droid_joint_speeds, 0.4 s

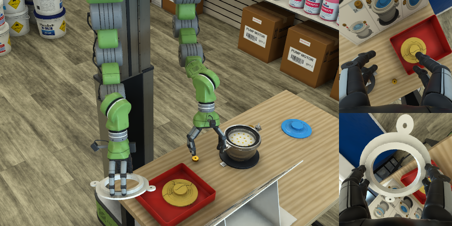R joints 30 -1 38 88 131 132 -36, 502 -439 1046, 30 -17 -94, -68 65 -34, 126, tips 18 -72 147, 18 71 147, -18 72 146, -18 -72 146. L joints -32 -3 63 49 147 104 -121, 546 -95 1023, 31 -20 -93, -50 -86 1, 87, tips 18 52 147, 18 -52 147, -18 -52 147, -18 51 147. Torso joints 833. Base. Camera 1319 -942 2049, -60 52 -60, 64 77 2

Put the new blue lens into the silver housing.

[0.00, 0.00, 0.00, 0.00, 0.00, 0.00, 0.00, 0.11, -0.002, 0.003, 0.000, 0.000, 0.000, 0.000, 0.000, 0.000, 0.000, 0.000, 0.000, 0.000, 0.49, -0.43, 0.24, 0.28, -0.12, 0.23, -0.09, 0.30, 0.000, 0.000, 0.000, 0.000, 0.000, 0.000, 0.000, 0.000, 0.000, 0.000, 0.000, 0.000, 0.000, 0.000, 0.000, 0.000]
